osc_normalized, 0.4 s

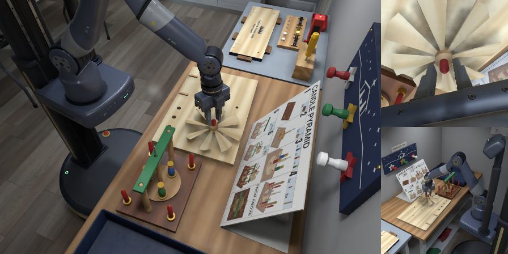R 567 107 84, 16 -8 -98, 43 90 0, 30. Base. Camera 811 -456 774, -33 55 -77, 86 51 0

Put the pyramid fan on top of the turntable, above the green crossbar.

[0.013, -0.003, -0.044, 0.000, 0.000, 0.000, 0.45, 0.000, 0.000, 0.000]
